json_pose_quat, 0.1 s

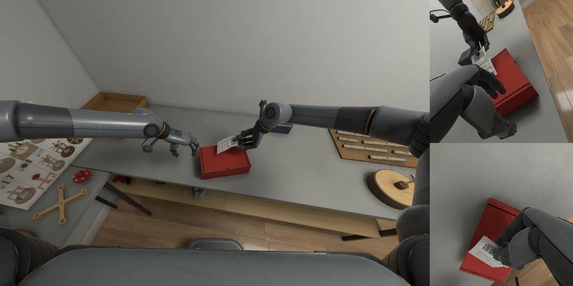R 550 -93 951, 6 87 -49, -5 -49 -87, 0, tips 17 38 123, 24 51 124, 6 51 124, -13 48 121. L 477 137 951, 0 1 -100, -23 97 1, 54, tips 17 -11 124, 27 -80 125, 6 -83 125, -16 -82 121. Base. Head 1 52. Camera 126 1 1467, 62 1 -78, 2 -100 0
{"right": {"position": [0.550, -0.093, 0.951], "rotation": [0.505, -0.862, 0.036, -0.013], "gripper": 0.000, "thumb": [0.017, 0.038, 0.123], "index": [0.024, 0.051, 0.124], "middle": [0.006, 0.051, 0.124], "ring": [-0.013, 0.048, 0.121]}, "left": {"position": [0.477, 0.137, 0.951], "rotation": [0.001, 0.117, -0.993, -0.006], "gripper": 0.054, "thumb": [0.017, -0.011, 0.124], "index": [0.027, -0.080, 0.125], "middle": [0.006, -0.083, 0.125], "ring": [-0.016, -0.082, 0.121]}, "base": [0.000, 0.000, 0.000], "head": [0.020, 0.899]}

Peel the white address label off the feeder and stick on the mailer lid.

{"right": {"position": [0.529, -0.057, 0.945], "rotation": [0.507, -0.859, -0.047, 0.042], "thumb": [0.019, 0.052, 0.118], "index": [0.023, 0.043, 0.121], "middle": [0.006, 0.045, 0.122], "ring": [-0.012, 0.047, 0.121]}, "left": {"position": [0.477, 0.138, 0.951], "gripper": 0.038, "thumb": [0.017, -0.021, 0.124], "index": [0.026, -0.074, 0.125], "middle": [0.006, -0.074, 0.125], "ring": [-0.015, -0.076, 0.121]}}
